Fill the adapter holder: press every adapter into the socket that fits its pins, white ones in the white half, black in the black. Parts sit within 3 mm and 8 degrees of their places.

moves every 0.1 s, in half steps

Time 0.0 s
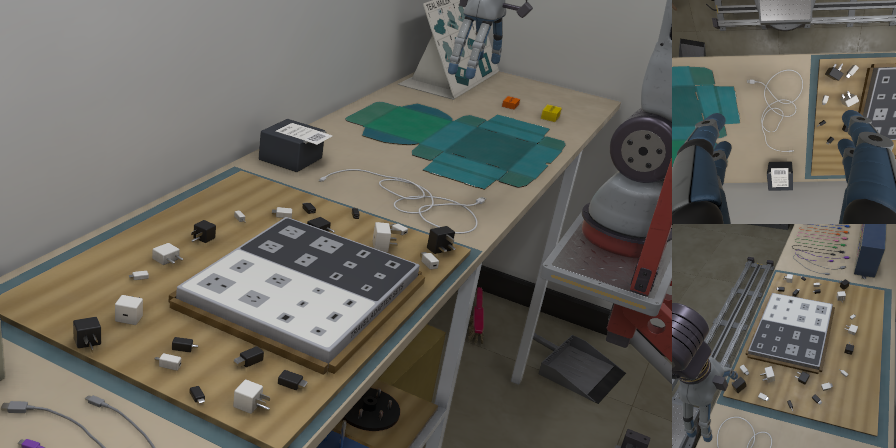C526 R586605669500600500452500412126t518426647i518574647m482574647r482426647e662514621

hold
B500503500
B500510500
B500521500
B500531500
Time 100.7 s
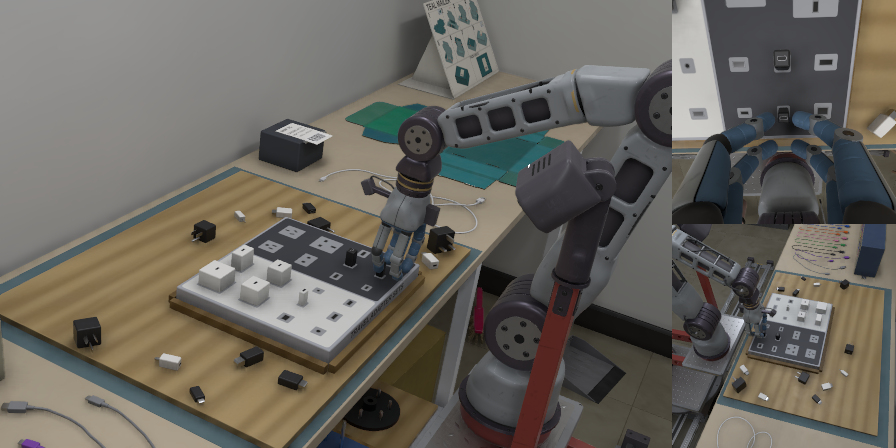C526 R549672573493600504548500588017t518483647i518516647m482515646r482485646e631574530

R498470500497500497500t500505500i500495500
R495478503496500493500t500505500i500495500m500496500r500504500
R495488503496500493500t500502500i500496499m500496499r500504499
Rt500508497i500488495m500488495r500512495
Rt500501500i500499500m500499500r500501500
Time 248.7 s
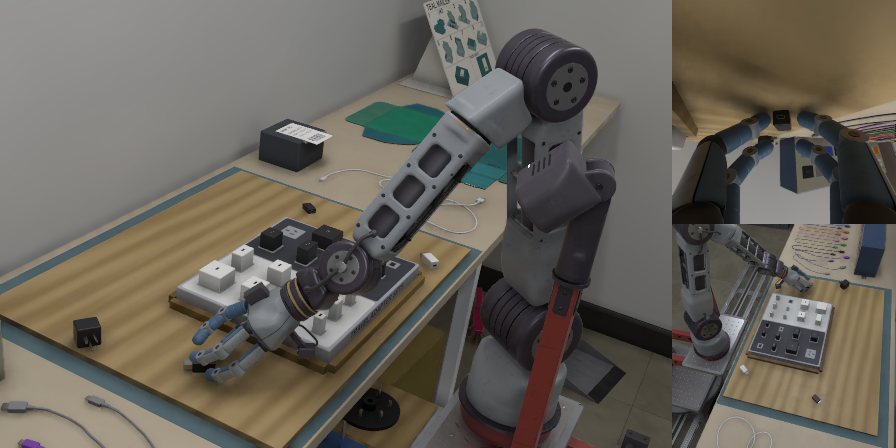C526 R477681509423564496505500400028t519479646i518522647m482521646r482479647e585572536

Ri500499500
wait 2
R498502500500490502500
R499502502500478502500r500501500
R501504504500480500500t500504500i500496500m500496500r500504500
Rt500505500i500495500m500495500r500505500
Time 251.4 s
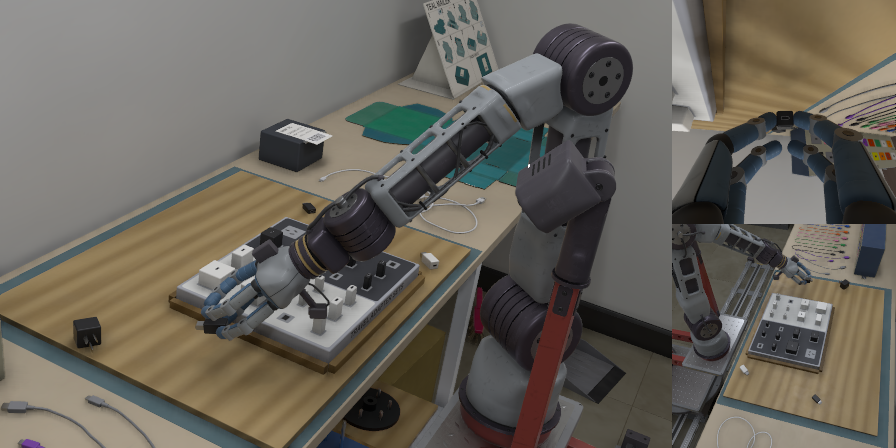C526 R481666515427568504495500400016t518485646i518518647m482512645r482489645e599570542

R514476517500524492500t500501500i500498500r500498501
R520472530497540488500t500502499i500497499r500499500
R535464549493562481500t500503499m500499499
R546464561490578478500
R551472564486584477500t500502500m500500499
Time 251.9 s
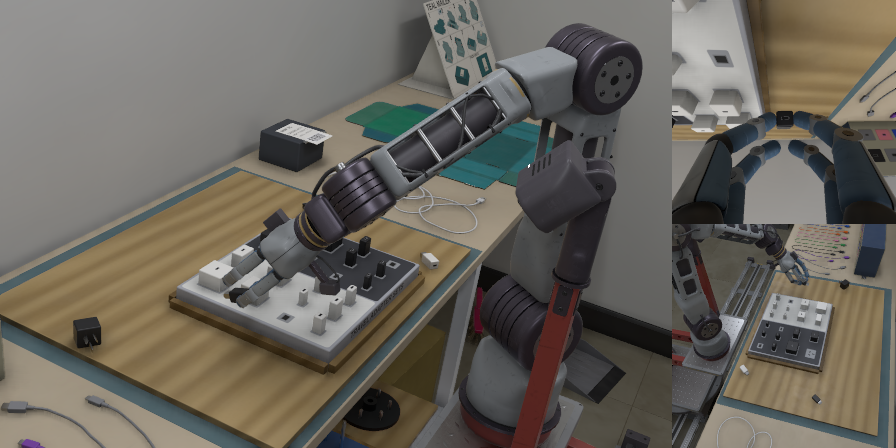C526 R489658526445578530451499413016t518485646i518517647m482512645r482488645e602570543

R552480568483586480500t500503499m500499500r500501500
R553482572481588482500t500504499i499495499r500502500
R555488571478588487500t500503499i499496499
R557492572477588491500r500501500
R559494572476588494500t500502499i499497499m500501500r500499500
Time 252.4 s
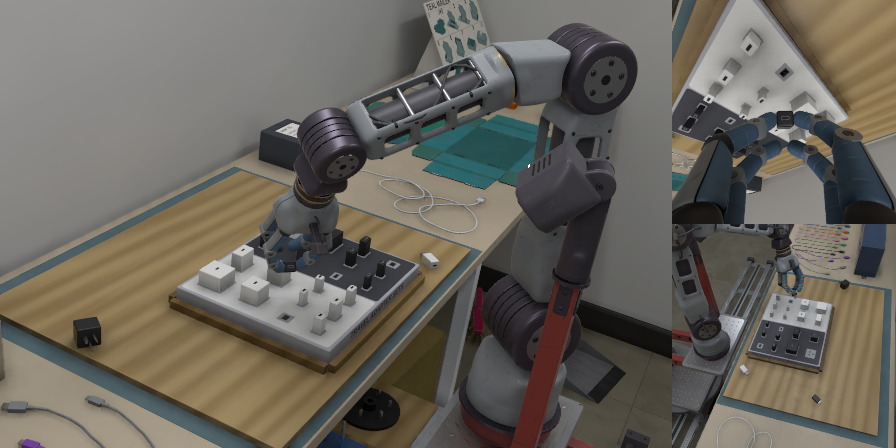C526 R505655544487591539403498474016t518486646i518518647m482511645r482489645e600570543

R560496570473588498500t500501499
R562498567474588504500t500501500m500502501r500498501
R564502567477588506500t500501500i500498499m500502501
R565504562478586510500t500502499i500497499m500501500
R566506560479586515500t500502499
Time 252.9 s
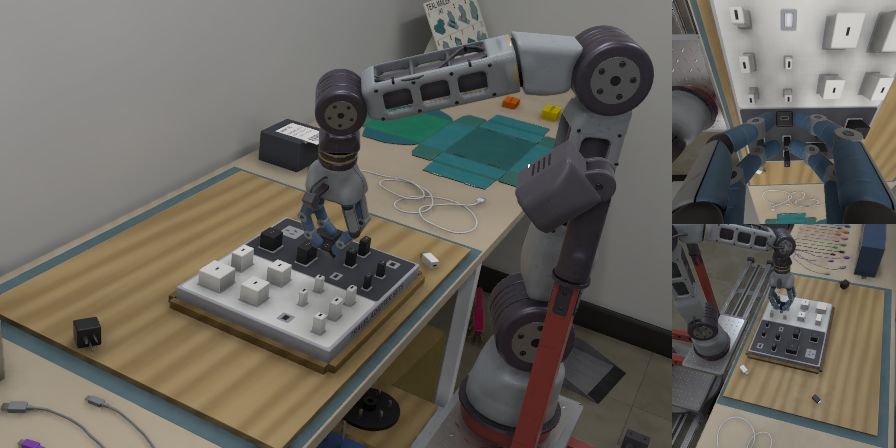C526 R523655561507598516415498553017t518485647i518517647m482513646r482487646e610570544

R566508558482586519500i500498500
R563510557486586520500
R562512553489586523500t500503499i499497499m500499500r500501499
R560516551494586524500
R557520548498584525500
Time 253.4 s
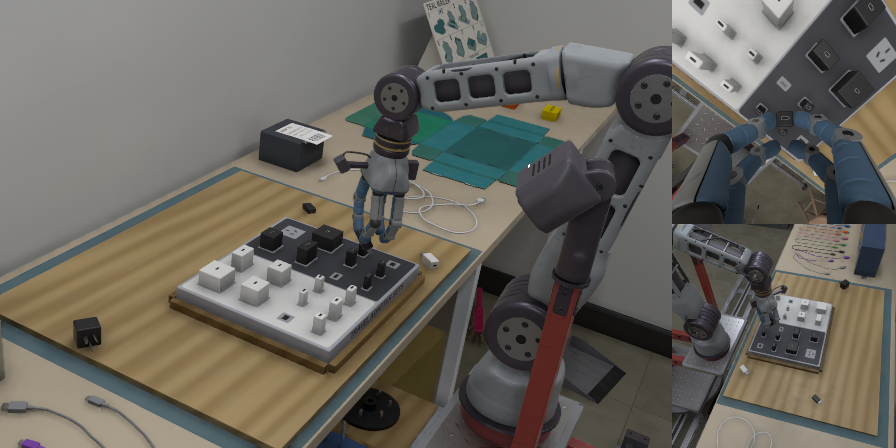C526 R540658575492600501481497598016t518485646i518518647m482512645r482488646e626573533

R554522544502582524500i499497499
R547524540505572521500
R537526532506558517500
R526524522505542511500
R516520515504526507500
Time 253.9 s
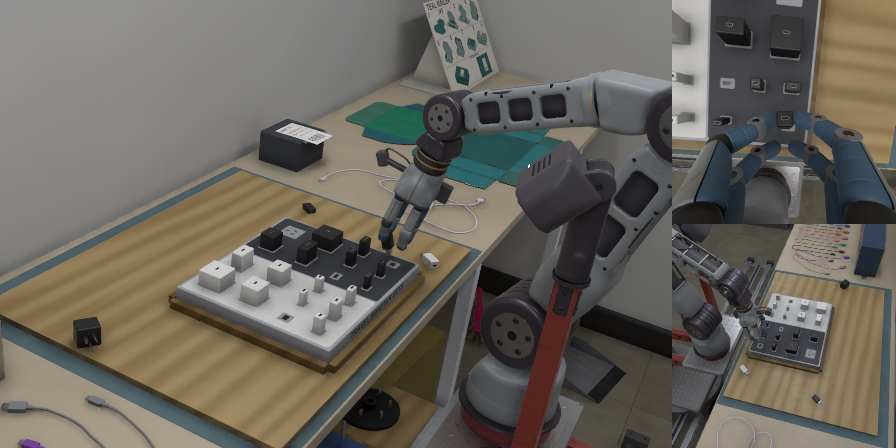C526 R550665585478597513541497591016t518485646i518518647m482512645r482488645e634577519

R506516509503514503500
R503508503
R500504500
R500502500502500500500
hold
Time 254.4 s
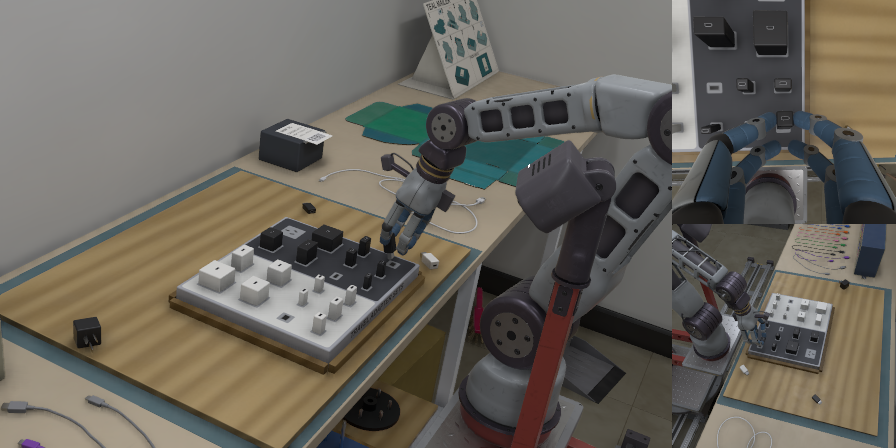C526 R551667587477596516547496588016t518485646i518518647m482512645r482488645e634577519

hold
hold
R503506495
R504514493501500498500
R503516495
R502516500
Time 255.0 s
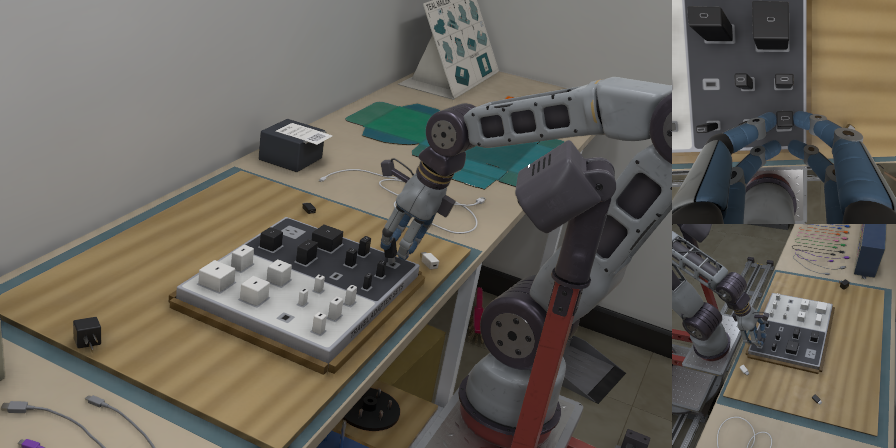C526 R552669586478596517547495588016t518485646i518518647m482512645r482488645e635578519

R500512500
R500506500
R505502497496502491500
R509498494491504482500i499496499r500501500
R509498494488504476500i499496499m500499500
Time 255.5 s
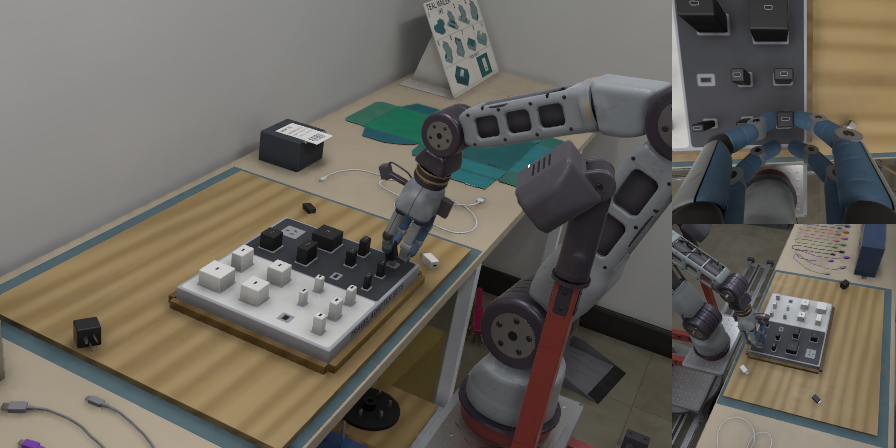C526 R553670585484598515548494587016t518486646i518518647m482512645r482489645e633576522

R509500494486502477500t500503499i499496499
R505500497490502486500i499496499
Rt500502499i499496499
R502500500500500498500i499496499m500501500r500499500
Rt500502500i499497499
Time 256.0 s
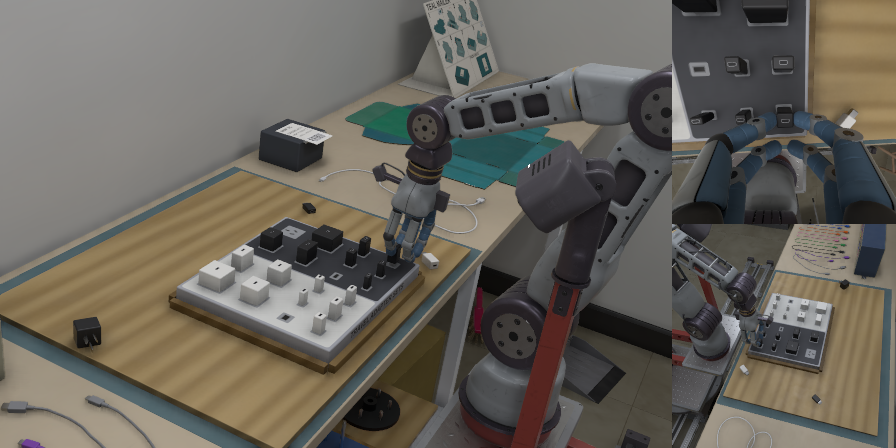C526 R554670584495599509549495587016t518486646i518518647m482511645r482489645e628574526

Ri499497499
Rt500503499i499496499
Rt500502499i499497499
Ri499497499
Rt500503499i499496499m500499500r500501500
Rt500507498i499490497m500494498r500506498
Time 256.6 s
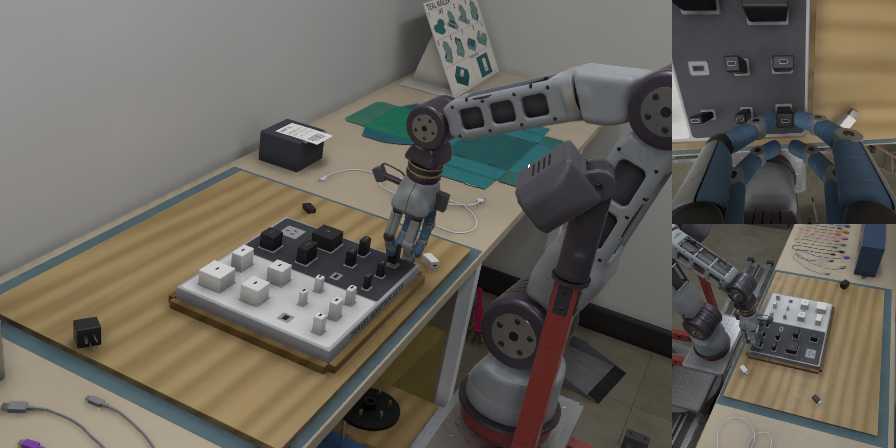C526 R555670584495600509549495587016t518486646i518518647m482512645r482489645e628574526

Rt500511496i499484494m500488495r500512495
Rt500512495i499482493m500486494r500514494
Rt500513495i499481493m500489495r500511495
R500502500i499481493
Ri499482493
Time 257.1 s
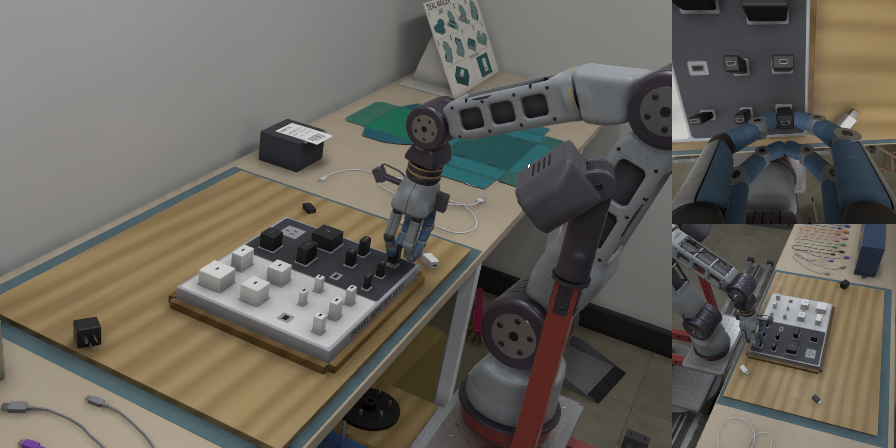C526 R554671584495600509549495587014t518487646i518516647m482506643r482495643e628574526

R500504500i499481493
hold
R500502500
hold
hold
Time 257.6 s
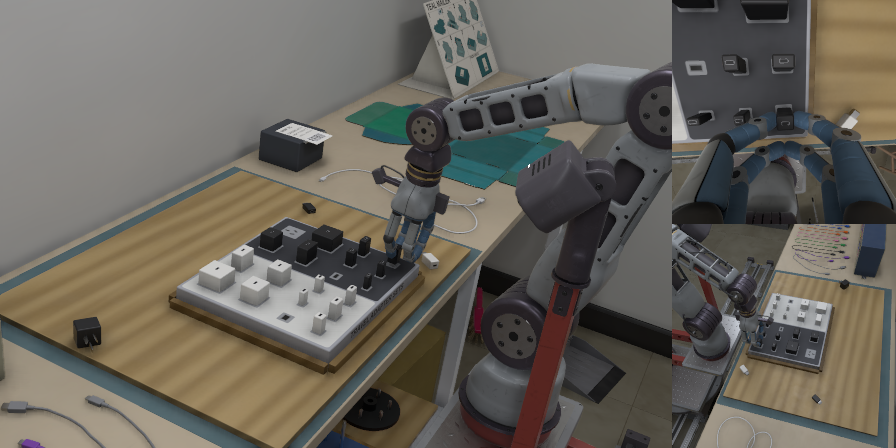C526 R554671584495600509549495587014t518487646i518516647m482506643r482495643e628574526

hold
Rt500507497i500490497m500495498r500505498
Rt501500500i500499500m500499500r500501500
R500500500t500499500i500501500m500501500r500499500
hold
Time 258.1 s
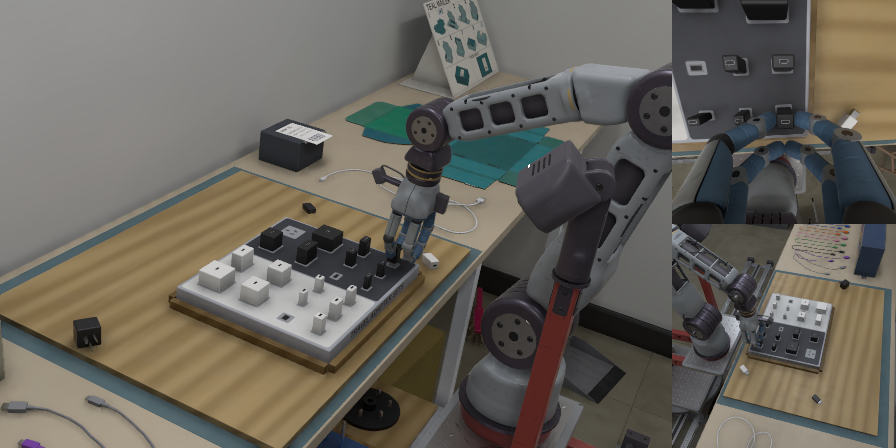C526 R554671584495600509549495587017t519485647i518518648m482507644r482493644e628574526

Rt500499500i500501500m500501500r500499500
Rm500501500r500499500
Rt500495499i500505499m500505500r500495500
Rt500494499m500509501r500490501
Rt500496500i500503499m500510502r500489502
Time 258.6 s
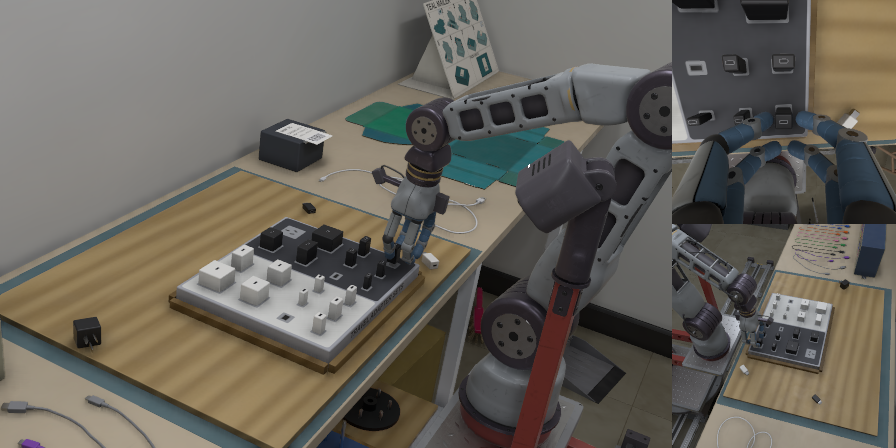C526 R554671584495600509549495587026t519480646i518522647m482513644r482487644e628574526

Ri500500499m500508503
Ri500498500m500505502r500495502
Rm500503501r500497501
R500490500498500500500t500503500i500498500m500498500r500502501
R500472500t500505500i500495500m500495500r500504500
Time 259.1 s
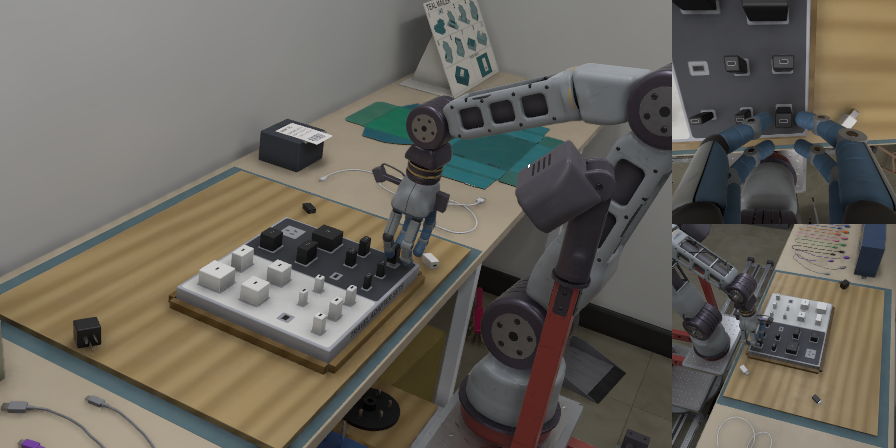C526 R555670584495600508549495587024t519481647i518520646m482519646r482481646e628574526

R500464502493500498500t500505500r500504500
R499472504489500497500t500505500i500496500m500495500r500505500
R499488504489500497500t500505500i500495500m500495500r500504500
R500496502t500505500m500495500r500504500
Ri500495500r500504500
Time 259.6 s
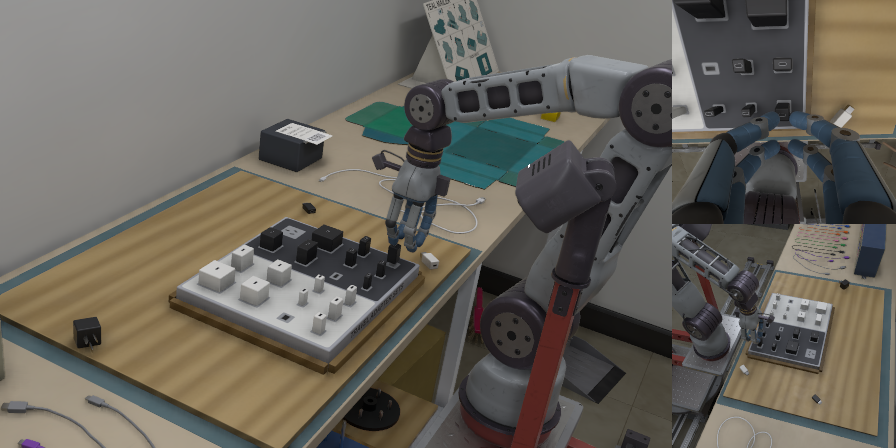C526 R555665585497600502549500587009t519489647i518514646m482511647r482487646e626574526

Rt500501500i500499500m500499500r500501500
Rt500507497i500490496m500490496r500510496
Rt500501500i500499500m500499500r500501500
Rt500504501i500497501m500496501r500503501
Ri500499502r500501502
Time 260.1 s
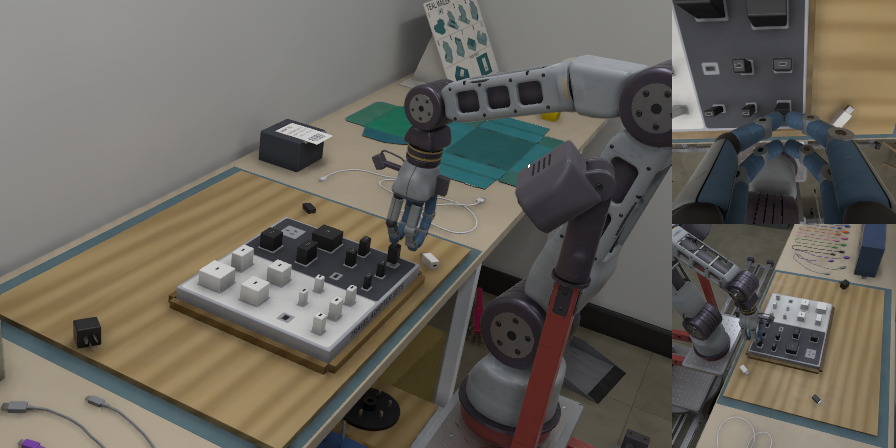C526 R555665585497600502549500587001t519493647i518509646m482507647r482491646e626574526

Rt500504501i500497501m500496501r500503501
Ri500495500r500504500
R500502500t500512495i500485493m500484492r500516493
R500508500t500514493i500481490m500480489r500520490
R500514500t500506497i500491496m500490496r500510496
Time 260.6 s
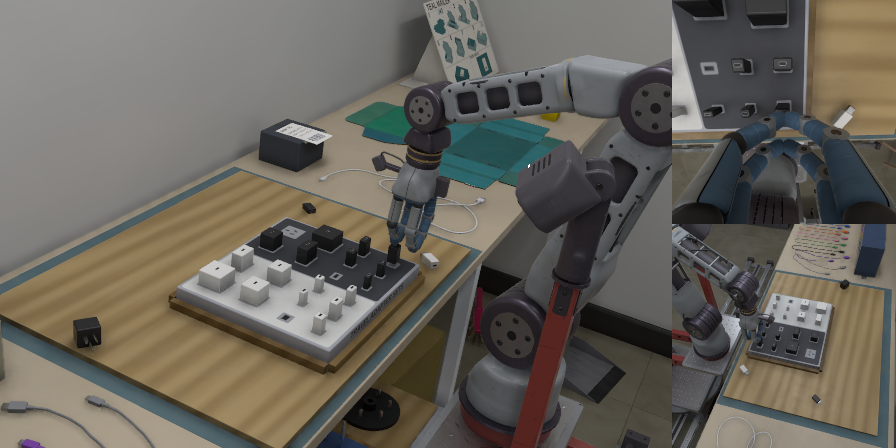C526 R555666585497600502549500587000t519496647i518507647m482505647r482494647e625574526

R500516500t500503497i500494497m500494497r500506497
R500516500t500501499i500497499m500497499r500503499
R500516500t500509495i500486494m500486493r500514493
R500516500t500522487i500469481m500469479r500532480
R500520498t500526483i500463474m500463472r500537473
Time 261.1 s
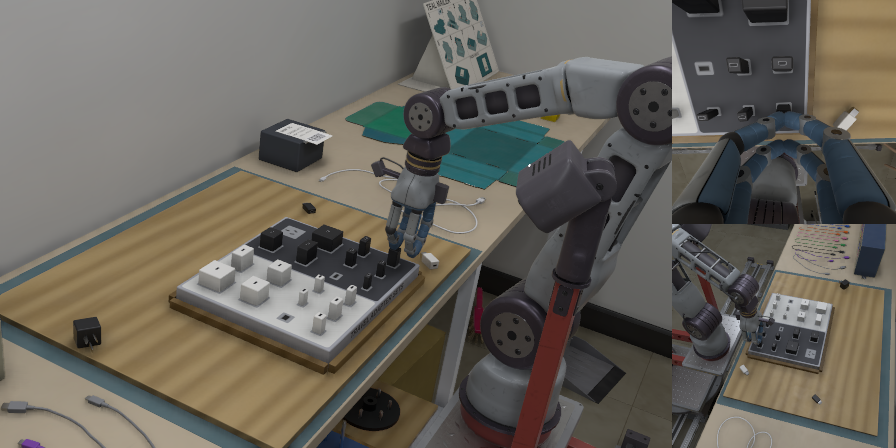C526 R554668585496600502549500587000t519496646i518506646m482504646r482495647e625573527

R500522498t500526484i500464475m500463473r500537474
Ri500464476m500464474
hold
hold
R500514500
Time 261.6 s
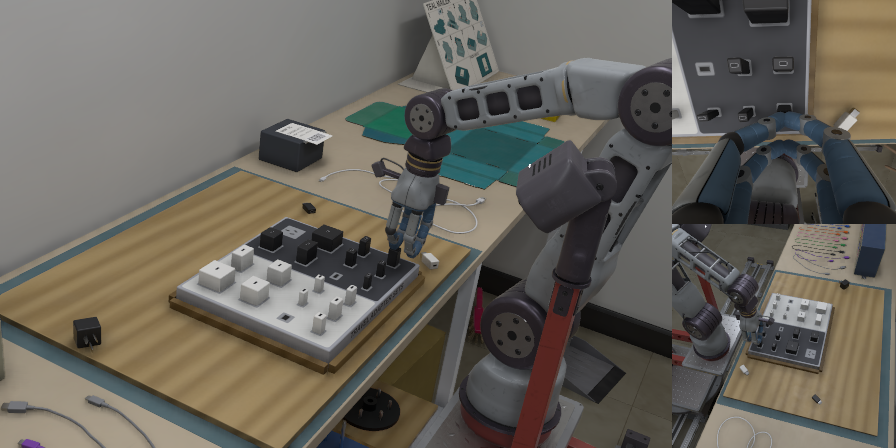C526 R554668585496600502549500587000t519497645i518506645m482504646r482495646e625574527

R500506500
R500500500
R502494500
R503486503500494498500
R506482507500484500500
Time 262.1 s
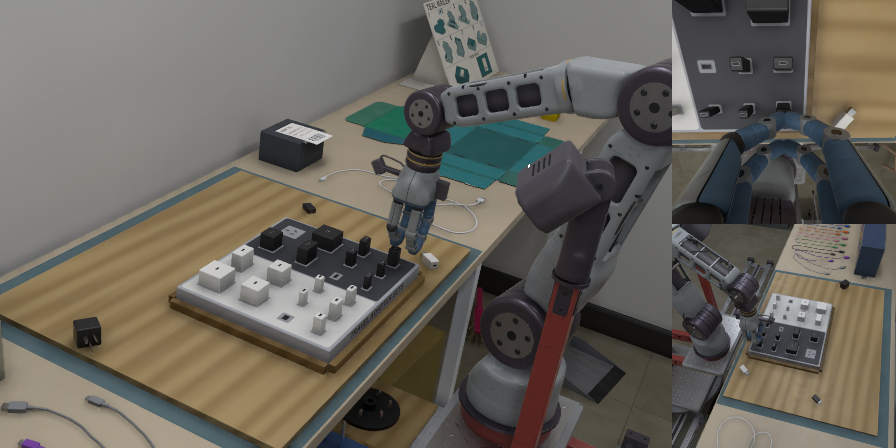C526 R555666585497600502546500589000t519497646i518506646m482504646r482495646e625574527

R512484514500466498500
R519488520500444498500t500524485i500464476r500536475
R524494529500422498500t500517490i500473484m500473483r500527483
R529498534500408500500t500506497i500487495m500488494r500512494
R528502538500402498500t500494501i500503500m500505500r500496500
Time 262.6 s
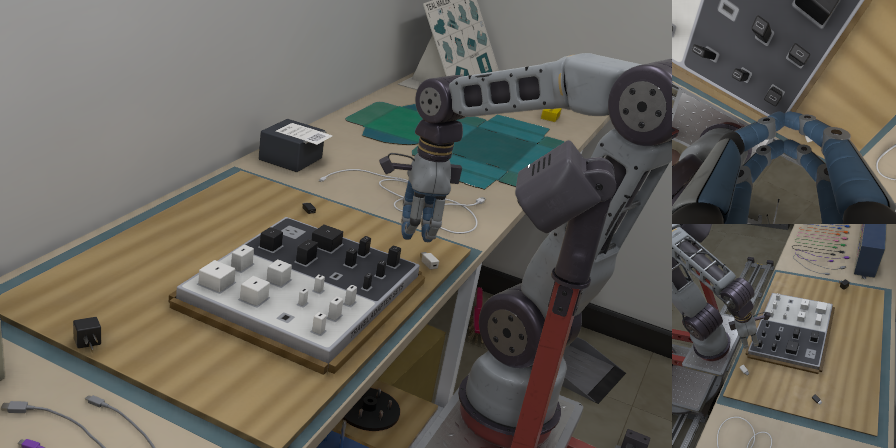C526 R561664592497600499483500599000t519496646i518506646m482505647r482494647e622573524

R526504537500400498500t500496501i500501501m500503500r500498500
R522508538501396498500t500494500i500505500m500506500r500495500
R521510536502394500500t500498500i500502500m500502500r500498500
R519514535502392500500t500496500i500505500m500505500r500495500
R518516531502392500500t500494500i500506500m500506500r500494500
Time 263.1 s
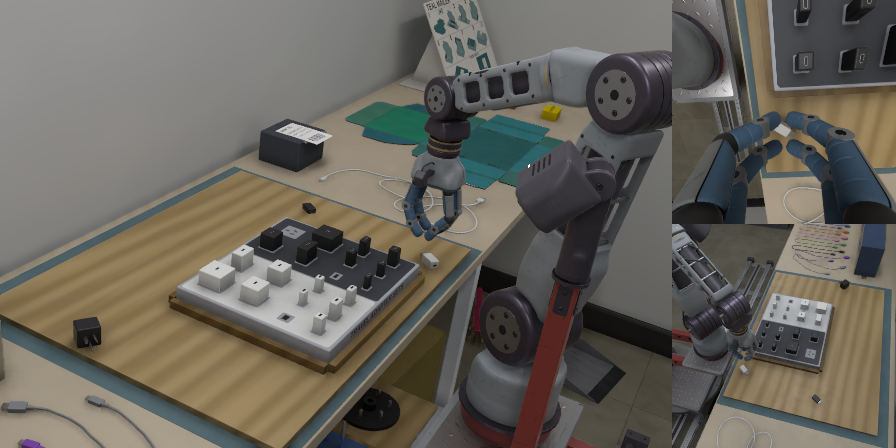C526 R567667602499600498409500542006t519489647i518511646m482511646r482489646e615572527

R515520527502396500500t500491500i500509500m500509500r500491500
R514522523502400500500t500489500i500511500m500511500r500489500
R513526518502414500500i500509500m500509500r500491500
R509526512502432500500
R506526509502454500500
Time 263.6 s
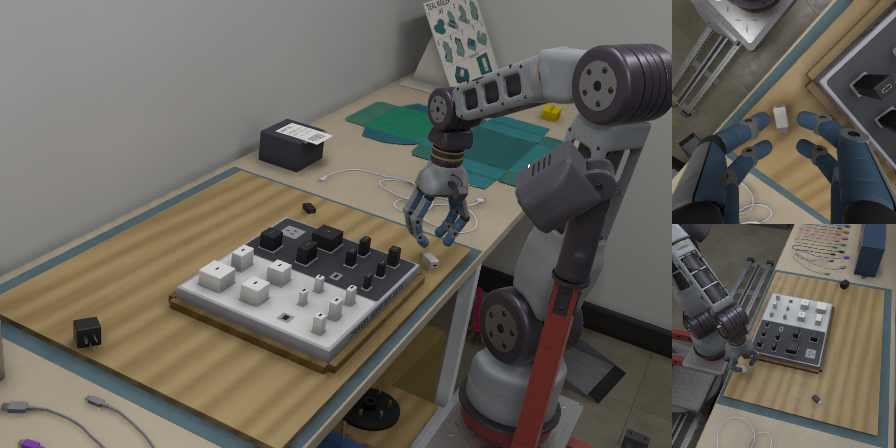C526 R570673607500600499406500466030t519477647i518523646m482523646r482477646e611571532

R505522505502472500500
R502516501500486500500
R500508500
R500504498
hold
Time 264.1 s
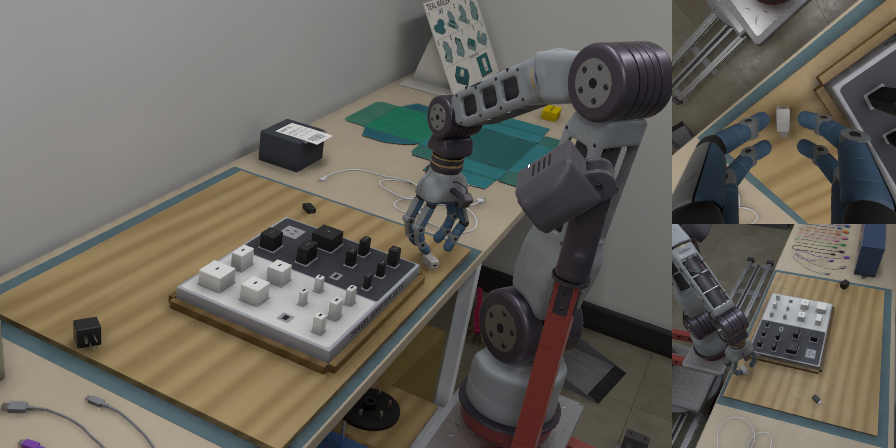C526 R570676607500600499409500457031t519477647i518523646m482523646r482477646e610571533

R500500500
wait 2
R500516502t500501500i500499500m500499500r500501500
R501530504502502500500
R500538502t500505498i500493498m500493498r500507498
R500536500t500501500i500499500m500499500r500501500
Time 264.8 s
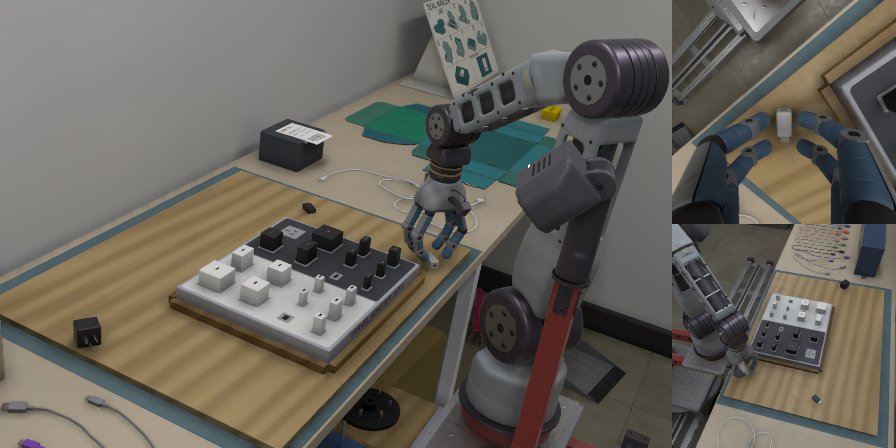C526 R570682607501600500409501458027t519478646i518522646m482522646r482478646e608570536

R500526500t500502500i500498500m500498500r500502500
R500512502t500505499i500493498m500493498r500507498
R500504500t499500500i500499500m500499500r500501500
Rt500499501i500502501m500502501r500498501
Rt500497501
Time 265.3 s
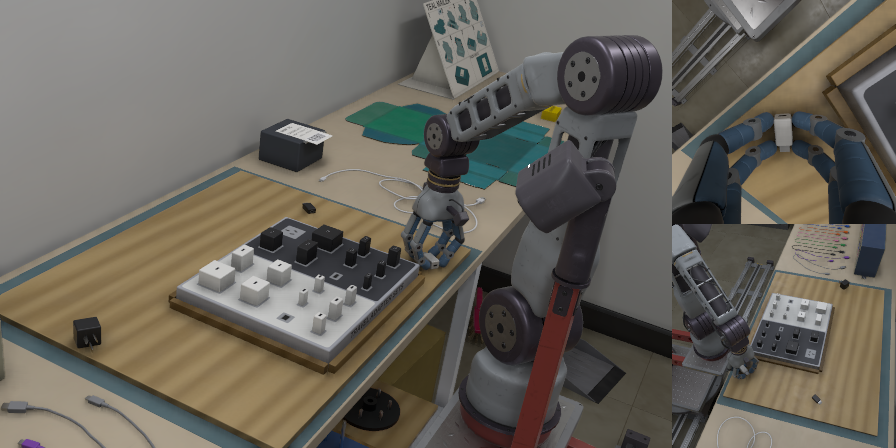C526 R570685608501600500409501458021t518481646i518518646m482518646r482482646e607570538

Rt500500501i500500501m500500501r500500501
Rt500505500i500496500m500496500r500504500
Rr500505500
Rt500510496i500486495m500486495r500514495
Rt500512495i500482493m500482493r500518493
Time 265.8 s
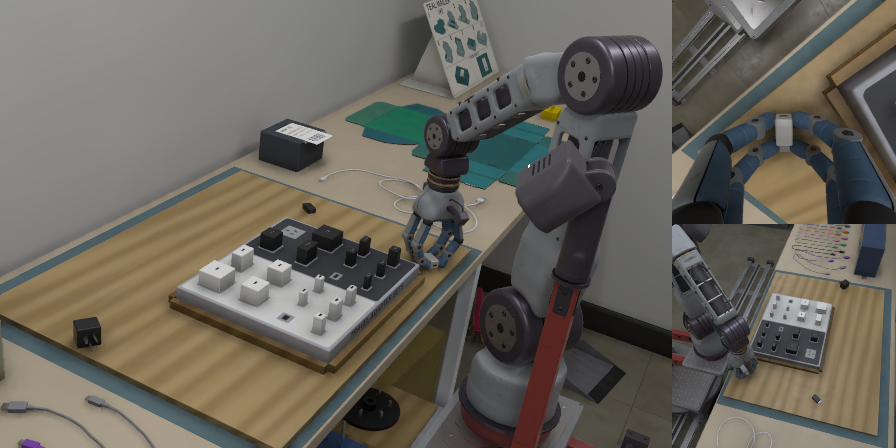C526 R570685608500600500409501458015t518485646i518516646m482512645r482488645e607570538

Rt500506498i500490497m500492497r500508497
Rt500507498i500489497m500493498r500506498
Rt500508497i500488496r500507498
Rt500508497i500489496r500507498
Rt500507497i500490496m500495498r500506498
Rt500506498i500491497r500504498
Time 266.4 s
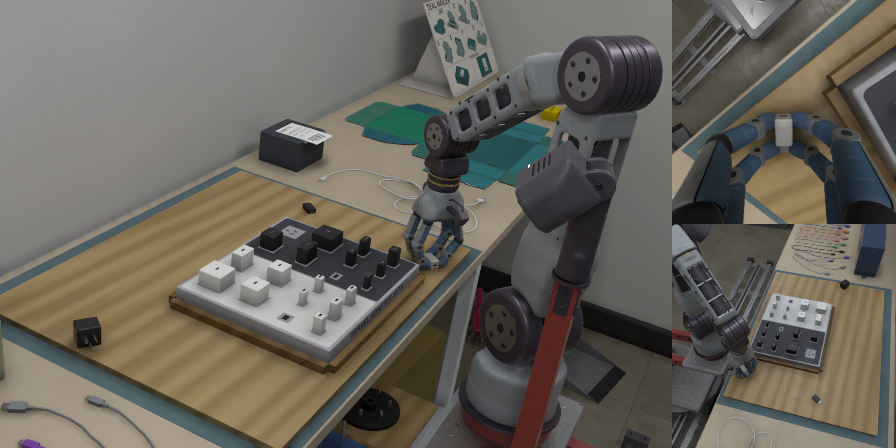C526 R570685608501600500409501458015t518485646i518515646m482512645r482488645e607570538

Rt500505499i500493498m500497499r500503499
R500490502500502500500t500504499
R499480504500510500500i500494498m500498499r500503499
R497474513500528500500m500499500r500502499
R494476524500550500500t500503499i500495499r500501500
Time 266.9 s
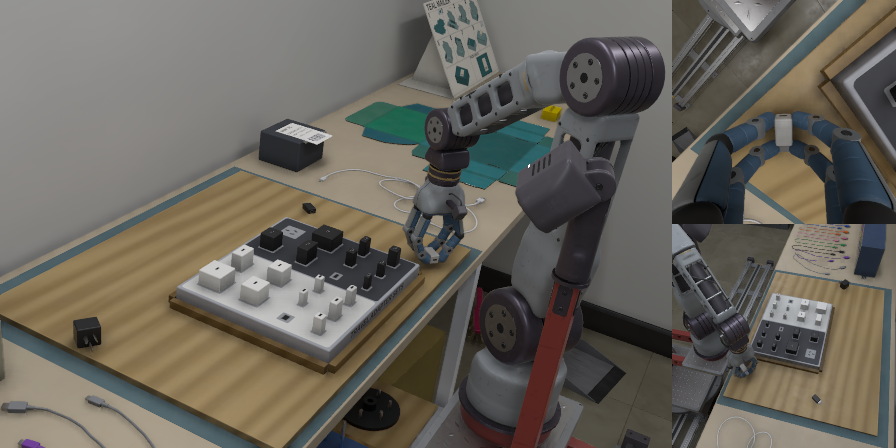C526 R570682609500600500405501467015t518484647i518515646m482512645r482487645e608570537

R492484535500572500500i500496499m500499500
R490492542500588502500m500499500r500499500
R488500542500596502500t500502499i500496498m500501500
R487504540500600500500i500497499
R486508536500602500500
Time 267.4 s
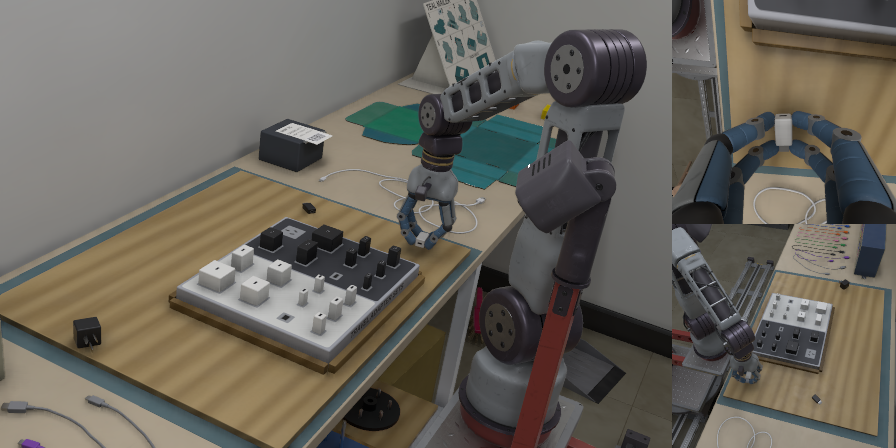C526 R567680619500600500411500545016t518484647i518516646m482513646r482486646e603570546

R486510534500600500500t500503499i500496499m500498500r500502500
R485512531500588502500t500505499i500494498m500496499r500504499
R485514524500574502500t500505498i500493497m500495498r500505498
R490516517500556500500
R492516510502538500500i500494498m500498499r500502499
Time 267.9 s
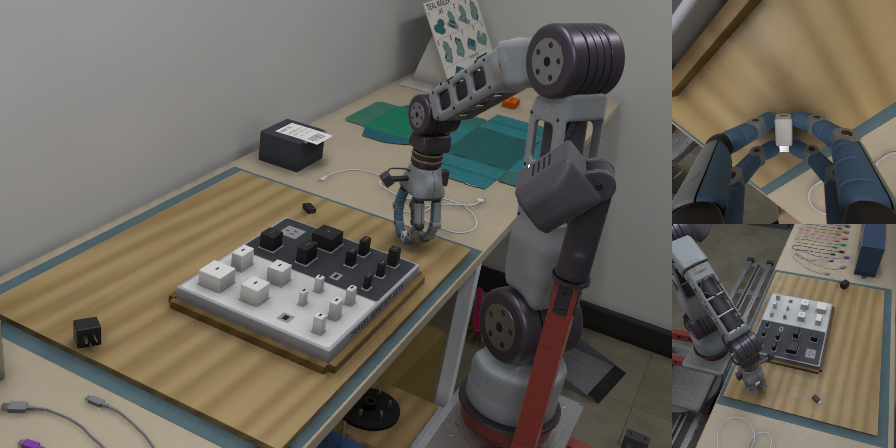C526 R564683626500600500466500594015t518484646i518515646m482512645r482488645e599571555

R495512505502520500500t500503499i500495499m500499500r500501500
R499506502500508500500
R500504500t500501500i500498500m500499500r500501500
Rt500499500i500500499m500500499r500500499
R500500500i500501500
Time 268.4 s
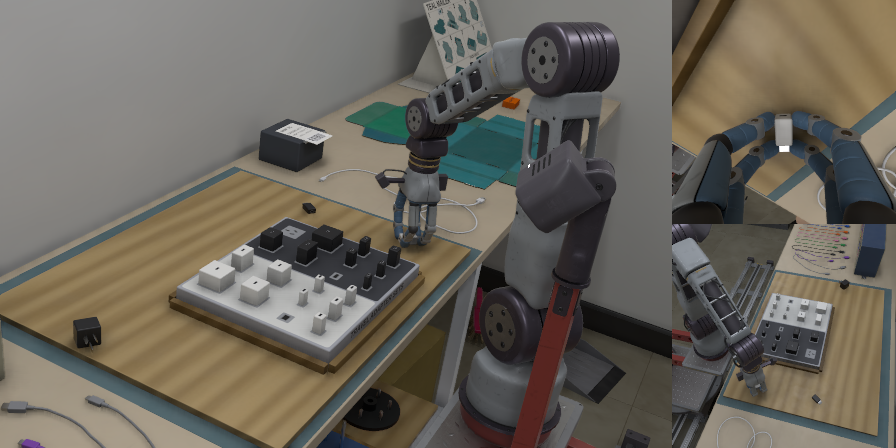C526 R563685627500600500475500597017t518484647i518516647m482513646r482487646e598571556

Rt500499500m500501500r500499500
Rt500499500i500501500m500502500r500499500
Rt500497499i500503499m500503500r500497500
Rt500496499i500505499m500504500r500496500
Rt500497500i500504500m500505501r500495501
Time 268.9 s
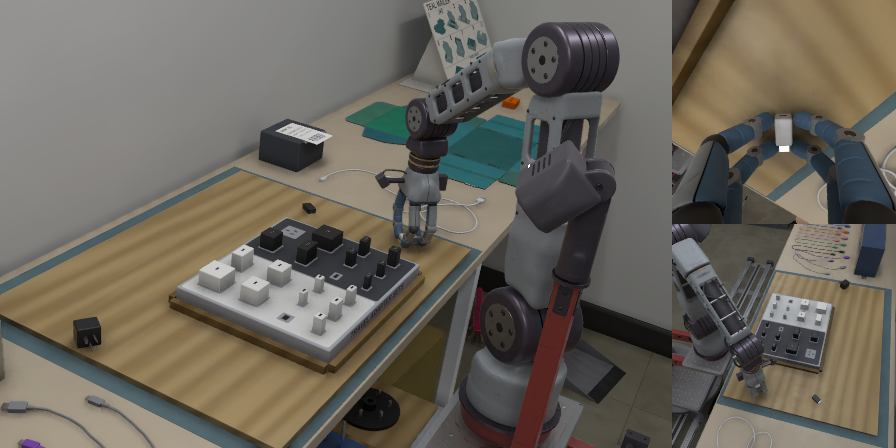C526 R563685627500600500475500597023t518480646i518519646m482516645r482484645e598571556

Rm500505501r500495501
Rr500496501
R498498499501500489500
R495496497506500476500
R491494498511500454500m500501500
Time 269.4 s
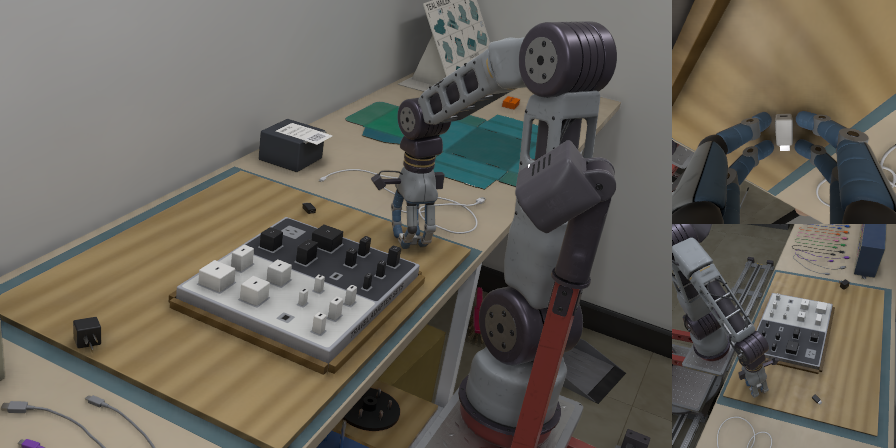C526 R563685627509600502475500597027t518479646i518521646m482520646r482479646e597571557

R489492497517500434500
R485492498520500423500
R483494498522500421500
R485496498519500436500
R489498499514500455500
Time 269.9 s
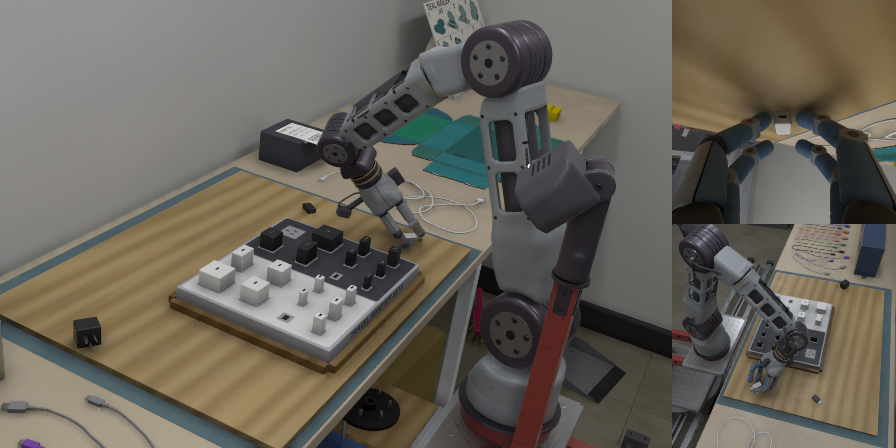C526 R561682627566573518475499597027t518479646i518521646m482521646r482479646e576577568

R496498499506500474500
R498500499501500487500
R500500498501500496500
hold
hold
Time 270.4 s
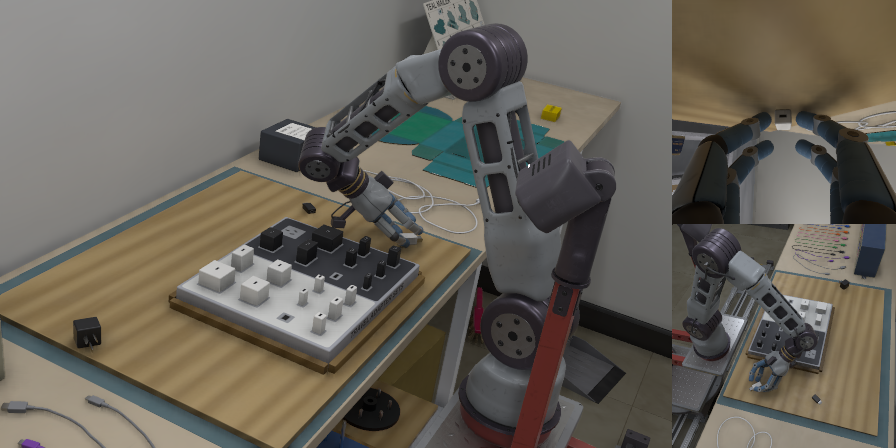C526 R560681627574564520475499597027t518479646i518521646m482521646r482479646e570579570

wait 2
R500502500
R502504500t500501500i500499500m500499500r500501500
Rt500505500i500496500m500496500r500504500
hold
Rt500505500i500496500m500496500r500504500
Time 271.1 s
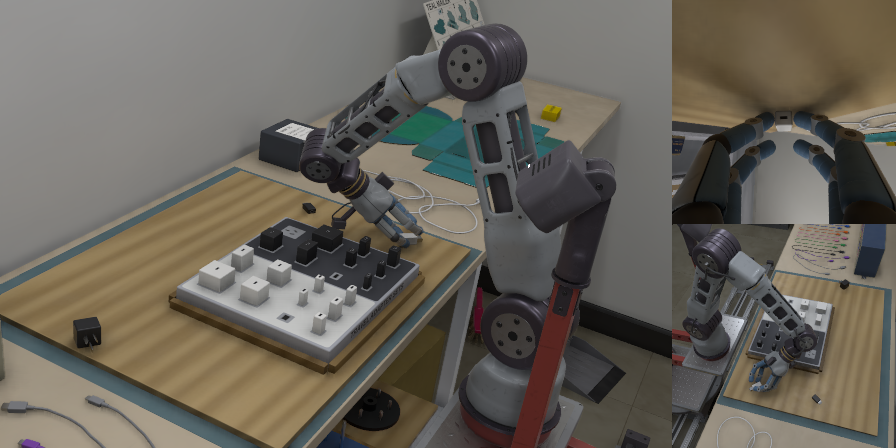C526 R560682626574564520475499597019t518483647i518518646m482518646r482482646e570579571

Rt500501500i500499500m500499500r500501500
Rt500505498i500492498m500493498r500507498
Rt500510496i500486495m500487495r500513495
Rt500507498i500490497m500491497r500509497
Rt500507498
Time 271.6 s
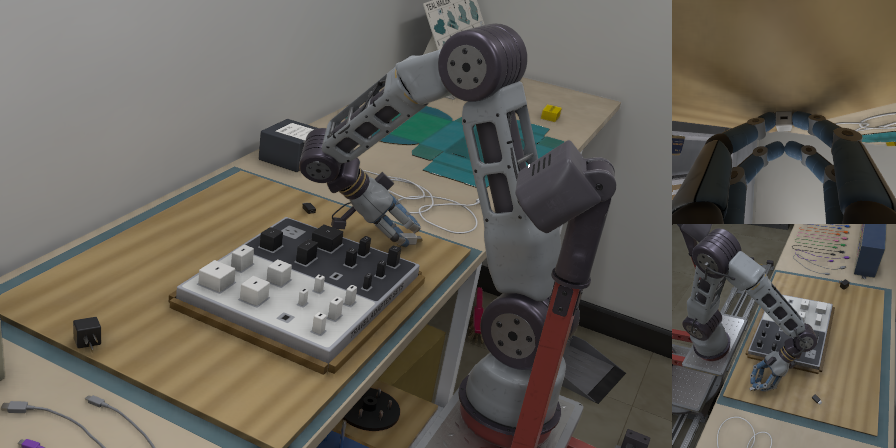C526 R560682626574564520475499597015t518485646i518516646m482508643r482493643e570579571

Rt500505498
Rt500505498i500493498m500502501r500498501
Rt500504498i500494498m500503501r500497501
Rt500503499i500495499m500504502r500496502
Ri500496498
R500490500
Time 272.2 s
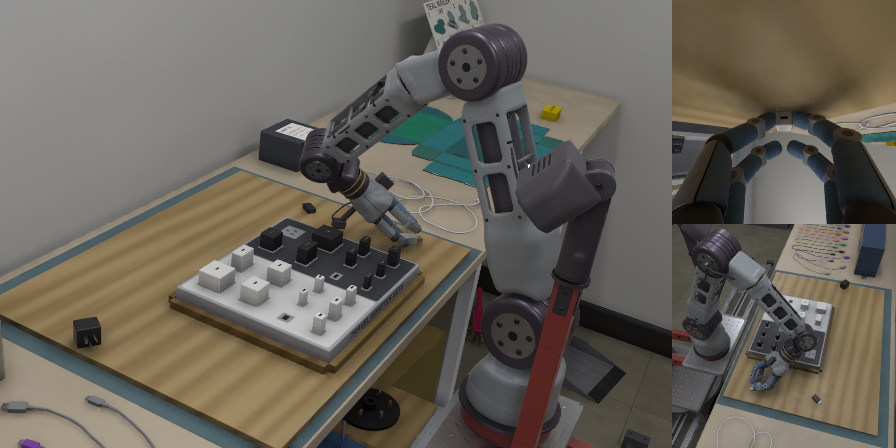C526 R560682626574564520475499597016t518485646i518516646m482511645r482489645e570579571

R500474500i500495498
R500448500
R497424497500502502500
R489408480498506509500
R477404456495510520500
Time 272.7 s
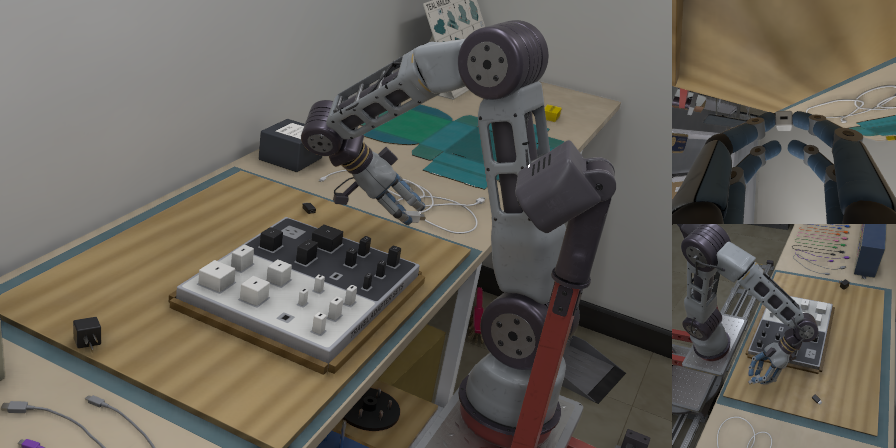C526 R559666625573566518477499597016t518485646i518516646m482512645r482489645e578575564

R464424430493516531500t500505498i500494498m500498499r500502499
R453450411493522539500i500493498
R447474402494524545500
R448486397497524546500t500505499i500492498m500498500r500502500
R448494396499524546500m500498500r500502500
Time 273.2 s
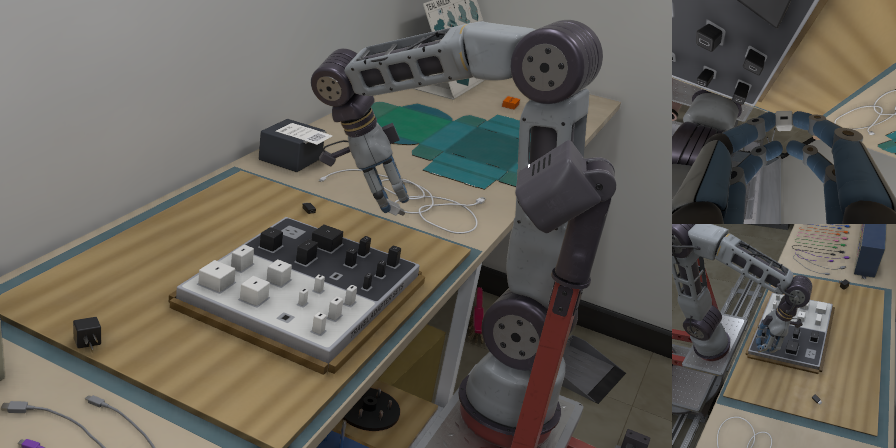C526 R547654601546589504495498600015t518485646i518516646m482510644r482491644e594571550

R445500394499526548500
R445506392502526549500i500494498m500501500r500499500
R444508390504526549500t500504499i500495499m500503501r500497501
R442512391506526548500t500503499i500497499m500504501r500496501
R442516391508526548500t500502499m500504501r500496501
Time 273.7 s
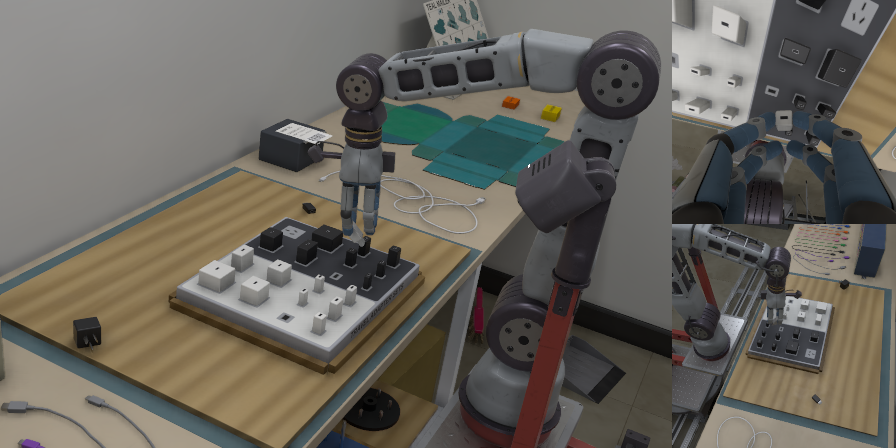C526 R531656572505600502518497598016t518485647i518517647m482511645r482490645e614570541

R442520391511526547500i500498499m500504501r500496501
R443524393513524546500t500501499
R445526400512522542500
R448528406513522538500t500503499i500494499m500498500r500502500
R453530417512518534500t500506498i500492497m500495498r500505498
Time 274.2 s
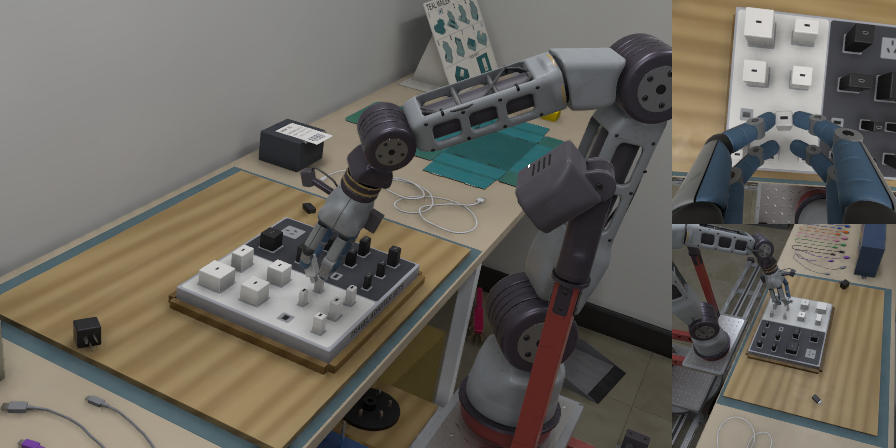C526 R515661546469593518540496591016t518484646i518517646m482514646r482486646e622572547

R460532430511514528500t500507498i500491497m500494498r500506498
R471530449507510521500t500506498i500493497m500496498r500504498
R482526467503506514500t500505499i500494498m500499500r500501500
R492518485t500504499i500495499m500502501r500498501
R497510495500502502500t500503499i500496499m500503501r500497501
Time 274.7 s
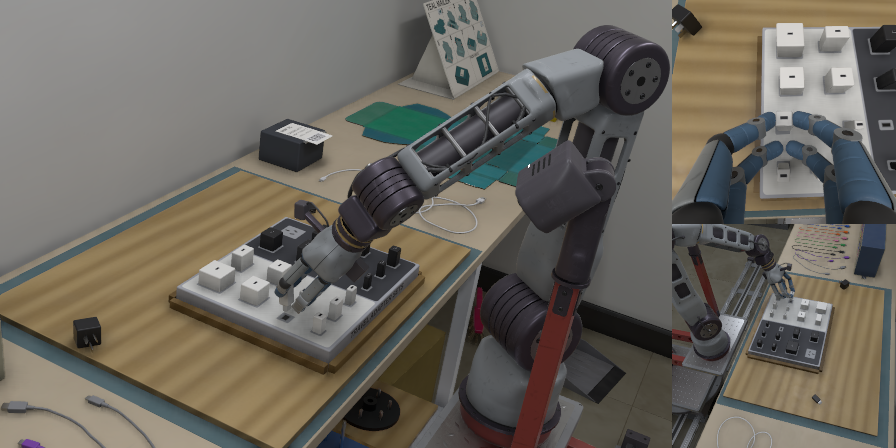C526 R508668534456586527549497587015t518485647i518516646m482510644r482491644e613570547

R500504500t500502499m500504501r500497501
R500502500i500497499m500503501r500497501
Rm500503501r500497501
hold
Rm500501500r500499500
Ri500496499m500499500r500501500
Rt500503499i500495499
Ri500495498m500498500r500502500
